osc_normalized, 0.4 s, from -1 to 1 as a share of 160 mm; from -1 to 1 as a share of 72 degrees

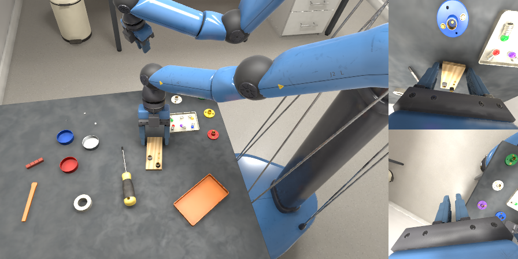R 527 -347 157, -16 -28 -95, -63 77 -12, 15. L 515 -50 16, 3 36 -93, -100 9 0, 66. Camera 529 466 809, -15 -56 -81, -99 15 8

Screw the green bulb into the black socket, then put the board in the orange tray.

[0.000, -0.001, 0.000, 0.000, 0.000, 0.000, 0.67, 0.000, 0.000, -0.002, 0.000, 0.000, 0.000, 0.80]
